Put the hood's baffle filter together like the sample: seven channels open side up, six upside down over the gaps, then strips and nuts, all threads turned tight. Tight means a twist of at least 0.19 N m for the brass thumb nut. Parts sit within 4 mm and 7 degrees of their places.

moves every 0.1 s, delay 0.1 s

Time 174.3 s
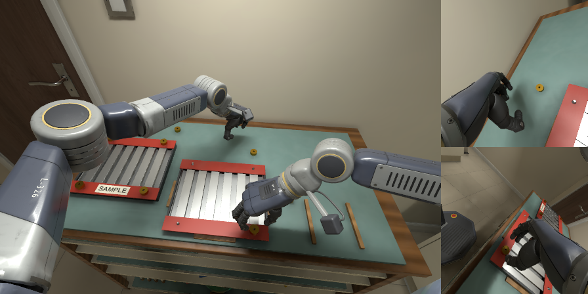C547 R523626306500600500400500502038t515520625i524573625m507573625r490540566l479539559e619563279 L517625384500600500435500424034t516487609i515420610m506456574r490460566l479461560e443561312

R499499499500531500500
R499499499500527500500
R499499499500520500500
R498500499500513500500
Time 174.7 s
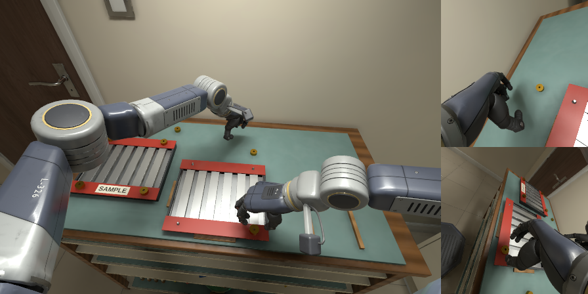C547 R523625306500600500410501543038t515520625i524573625m507573625r490540566l479539559e620553276 L517625384500600500435500424034t516487609i515420610m506456574r490460566l479461560e443561312

R499500499500508500500
hold
hold
hold
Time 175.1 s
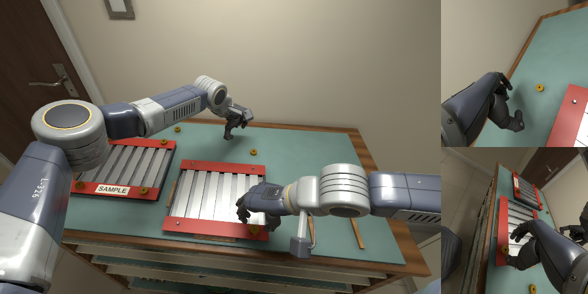C547 R523626306500600500414500552038t515520625i524573625m507573625r490540566l479539559e620555276 L517625384500600500435500424034t516487609i515420610m506456574r490460566l479461560e443561312

B500503495
B501510481
B503518463
B504524451
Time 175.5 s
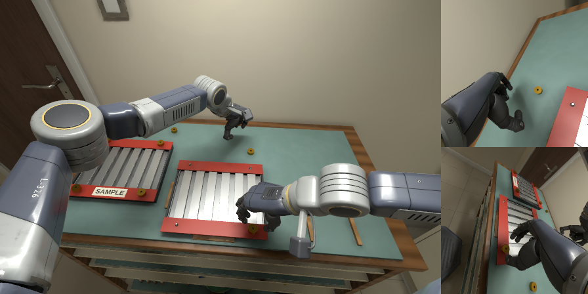C547 R523626306500600499414500552038t515520625i524573625m507573625r490540566l479539559e619555278 L517626384500600500435500424034t516487609i515420610m506456574r490460566l479461560e441561311

B503525449
B503521458
B502513474
hold
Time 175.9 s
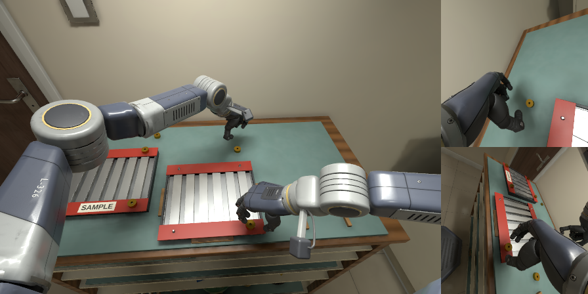C547 R523625306501600500414501552038t515520625i524573625m507573625r490540566l479539559e621555278 L517625384500600500435500424034t516487609i515420610m506456574r490460566l479461560e443561312

hold
hold
hold
hold
